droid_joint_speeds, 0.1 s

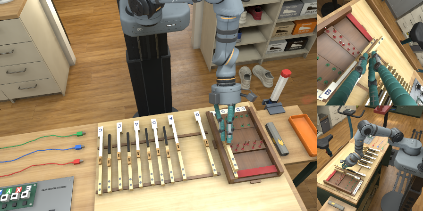R joints -5 -42 59 115 66 -39 89, 614 238 137, 59 -3 -80, 80 1 59, 15. Torso joints 960. Camera 1039 -20 893, -64 3 -77, 13 99 -7

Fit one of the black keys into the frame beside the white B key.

[-0.16, 0.10, 0.17, -0.22, 0.13, -0.03, -0.11, 0.91, 0.000]
